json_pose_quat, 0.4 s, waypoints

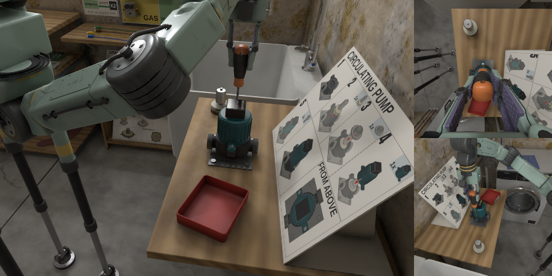R 594 298 236, 0 0 -100, 96 26 0, 31. Base. Camera 790 -364 511, -31 74 -60, 92 40 2
{"arm": {"position": [0.594, 0.298, 0.236], "rotation": [0.000, -0.607, -0.795, 0.001], "gripper": 0.031}, "base": [0.000, 0.000, 0.000]}

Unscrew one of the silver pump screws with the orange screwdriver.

{"arm": {"position": [0.595, 0.298, 0.234], "rotation": [0.001, -0.163, -0.987, 0.001], "gripper": 0.022}}
